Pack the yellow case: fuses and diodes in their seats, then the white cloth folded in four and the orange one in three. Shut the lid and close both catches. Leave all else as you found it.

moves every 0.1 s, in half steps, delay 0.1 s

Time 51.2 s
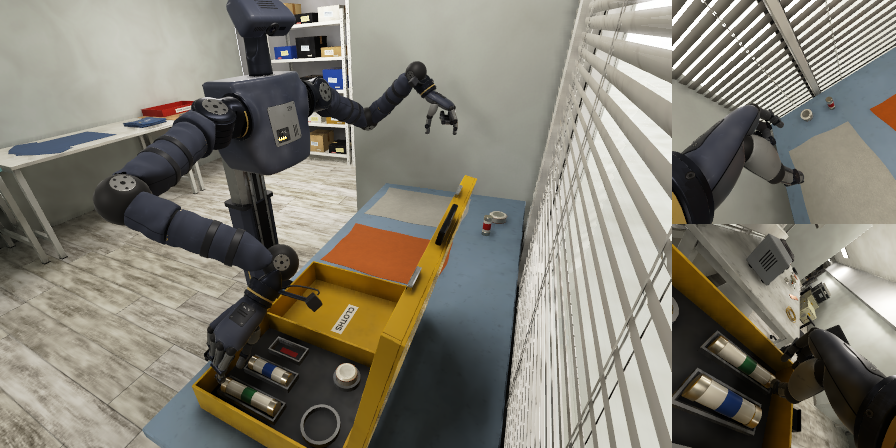C529 R441638357466594490457475413019t516523624i515570625m507543574r490540565l479539559e396563392 L591585552499600491410503543052t515499625i515408626m506456574r490460566l478461560e530583619

R561450523507468497500 L567578458482474503500t500502499i500497499r500500501l500500501
R565450528509464496500 L567578458484474502500m500500501
R566448532509464496500 L566578459484474502500
R566444536509464496500 L565578457481474501500
R565440539509462496500 L565580457481474501500r500500499l500500499
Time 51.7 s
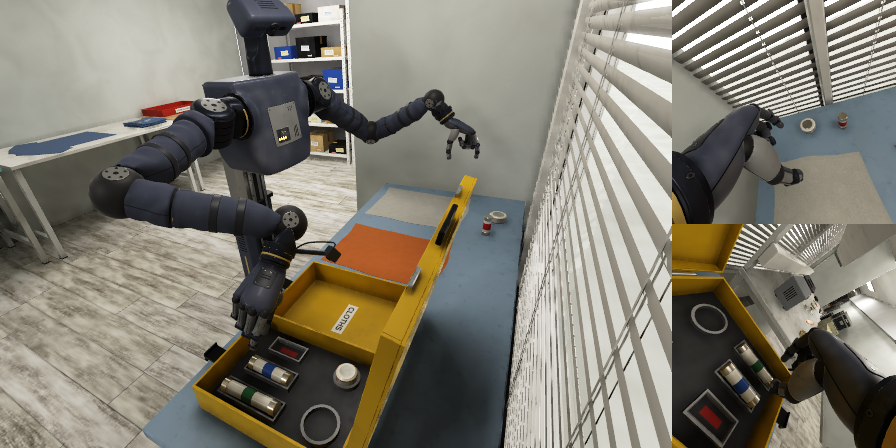C529 R456624364471595487483482403019t516523624i515570625m507544574r490540566l478539559e396560392 L609605540499597476402504521052t515499624i515407625m506456574r490460567l478461560e531595606

R565436539509462496500t499501500 L565580457482474503500
R567436538509462496500 L566580459482472503500
R569434538509464494500 L566578459481472501500
R569432538509464494500 L563578458483474500500
R570430535509462494500 L558570462486476501500
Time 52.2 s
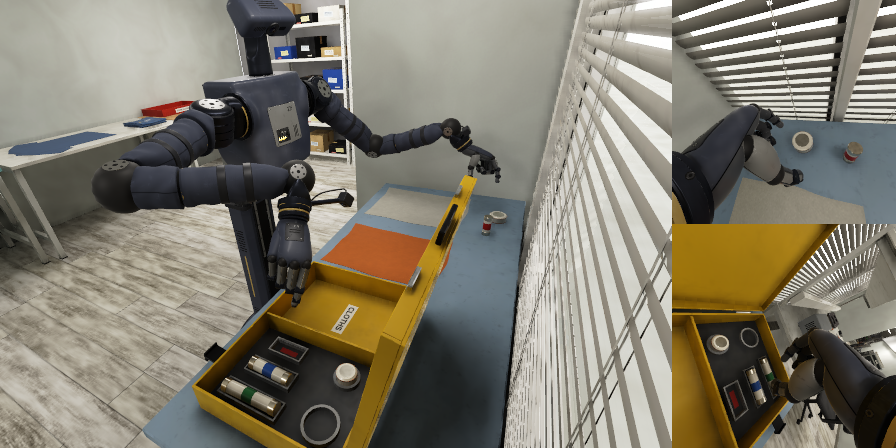C529 R474607374479597486517490402018t515524624i515570625m507544574r490540566l478539559e400556390 L626626529504591460400503497053t515499624i515407625m506456575r490460566l478461559e533604588

R570432530507462497500e531476492 L550560468486478501500
R563438524507466497500e532478494 L536544477489484500500
R556446521507472495500 L521528487494490500500
R540462514505480496500 L509510494
R524476508503488497500 L501502497
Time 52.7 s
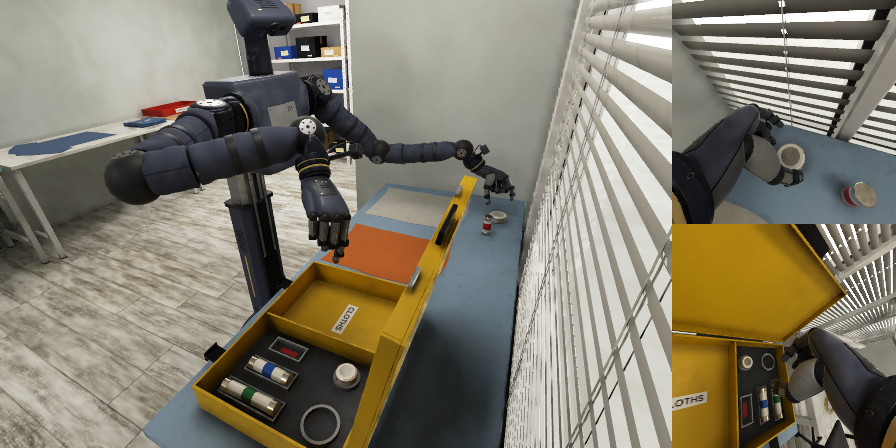C529 R492590382487598487547495412018t515524624i515570625m507544574r490540566l478539559e408552389 L638640521509587451402499481053t515499624i515407625m506456575r490460566l478461559e536605574

R510488503502494499500
R503496501
hold
hold
L501506502
L500514500
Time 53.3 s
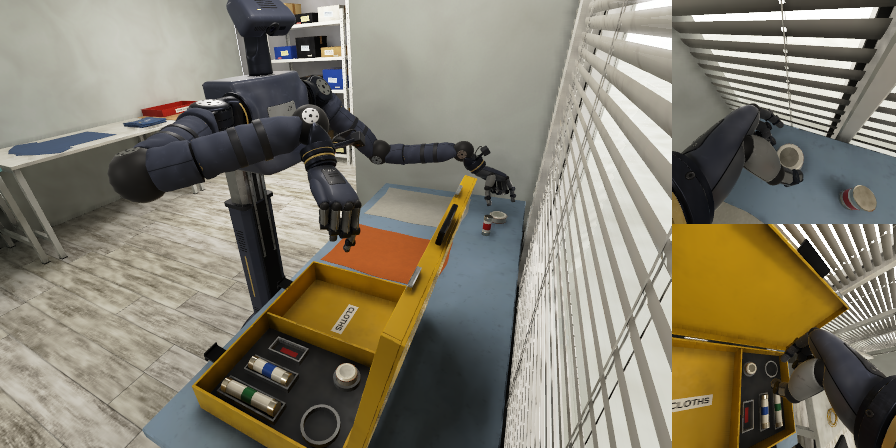C529 R495587383488599488552496415018t515524624i515570625m507544574r490540566l478539559e410551388 L638640521509587451402500480053t515499624i515407625m506456575r490460566l478461559e536605573

L498524501
L498534501
L496542501
L496542500
L497536499
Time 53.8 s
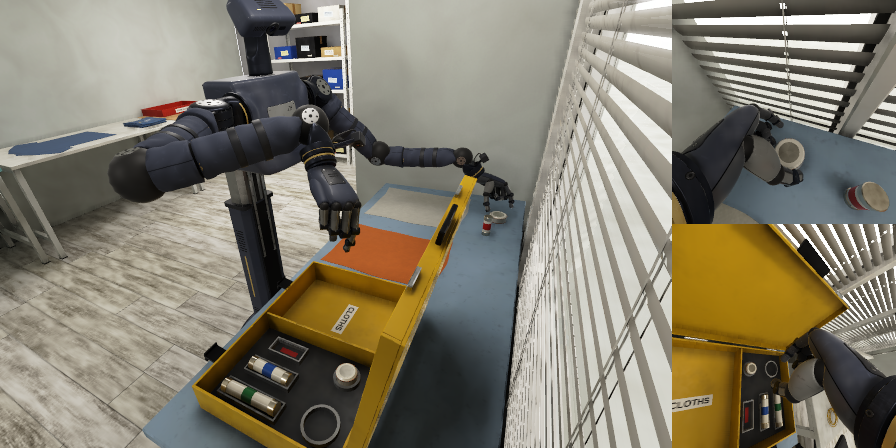C529 R495587383488599488552496415018t515524624i515570625m507544574r490540566l478539559e410551388 L638648521509587451402500481053t515499624i515407625m506456575r490460566l478461559e535606572

L500526500t500494500i500506500
L500516500i500507500
L500510500t500494500i500507500
Lt500494500i500507500
Lt500495500i500506500
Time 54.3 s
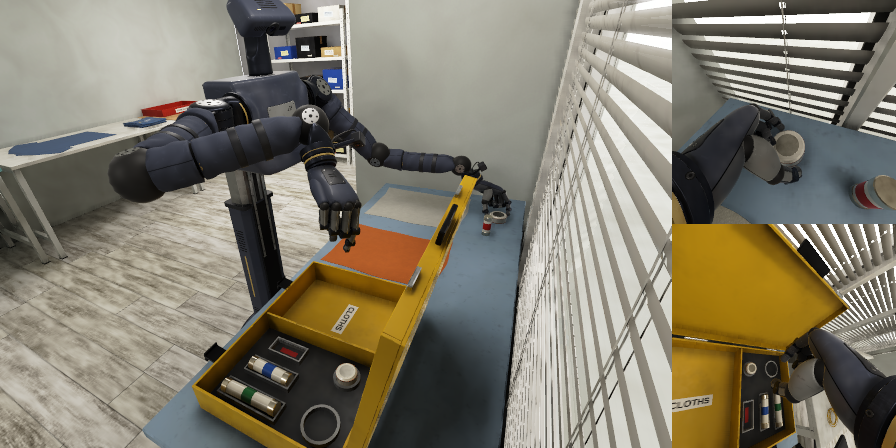C529 R495587383488599488552496415018t515524624i515570625m507544574r490540566l478539559e410551388 L638654521509587451402500481044t515494624i515414625m506456575r490460566l478461559e535607571

Lt500495500i500506500
Lt500496500i500501500
Lt500501500
Lt500496500i500506500m500500499
Lt501489499i501513499m500500497r500500497l501500498
Lt501484498i501517498
Lm500500497r500500497l501499497
